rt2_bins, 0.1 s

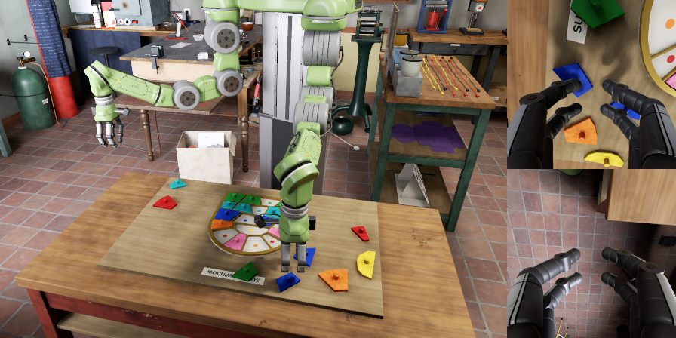R 440 -458 107, 0 0 -100, 90 44 0, 26, tips 18 -21 146, 18 21 147, -18 21 146, -18 -21 146. L 587 389 58, -2 -1 -100, -85 -53 2, 26, tips 18 21 147, 18 -21 147, -18 -21 147, -18 20 146. Base. Camera 1224 714 716, -72 -49 -49, -56 83 -1

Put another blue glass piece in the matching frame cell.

0 128 128 128 128 128 128 201 128 128 128 128 128 128 128 128 128 128 128 128 131 132 125 128 129 135 202 128 128 128 128 128 128 128 128 128 128 128 128 128 128 128
